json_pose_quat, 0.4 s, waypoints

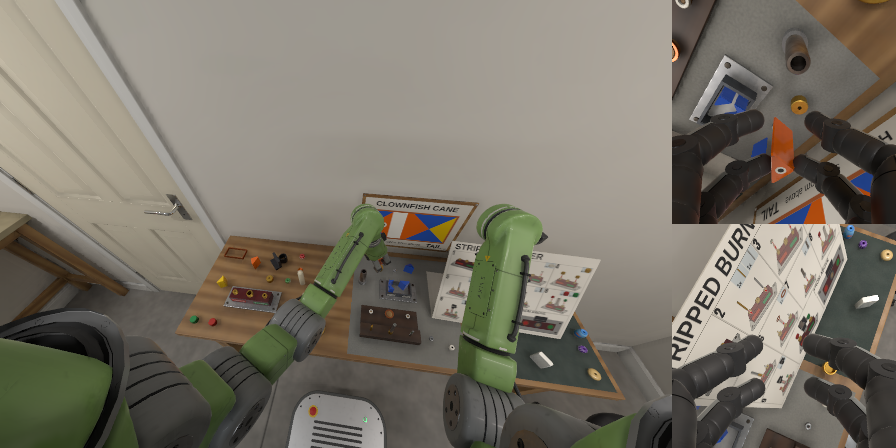R 464 -385 301, 20 -46 -86, -92 -40 1, 28, tips 18 -23 147, 18 22 146, -18 23 146, -18 -23 146. L 562 -78 151, 17 -22 -96, 81 58 0, 29, tips 18 22 147, 18 -22 147, -18 -15 145, -18 14 145. Base. Camera 111 8 830, 66 8 -75, 13 -99 0
{"right": {"position": [0.464, -0.385, 0.301], "rotation": [0.146, 0.808, -0.527, 0.218], "gripper": 0.028, "thumb": [0.018, -0.023, 0.147], "index": [0.018, 0.022, 0.146], "middle": [-0.018, 0.023, 0.146], "ring": [-0.018, -0.023, 0.146]}, "left": {"position": [0.562, -0.078, 0.151], "rotation": [0.126, 0.453, 0.880, -0.062], "gripper": 0.029, "thumb": [0.018, 0.022, 0.147], "index": [0.018, -0.022, 0.147], "middle": [-0.018, -0.015, 0.145], "ring": [-0.018, 0.014, 0.145]}, "base": [0.000, 0.000, 0.000]}

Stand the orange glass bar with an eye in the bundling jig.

{"right": {"position": [0.465, -0.385, 0.301], "rotation": [0.148, 0.807, -0.529, 0.218], "gripper": 0.029, "middle": [-0.018, 0.023, 0.147]}, "left": {"position": [0.522, -0.129, 0.143], "rotation": [0.137, 0.227, 0.964, -0.035], "index": [0.018, -0.023, 0.147], "middle": [-0.018, -0.009, 0.142], "ring": [-0.018, 0.008, 0.143]}, "base": [0.000, 0.000, -0.001]}
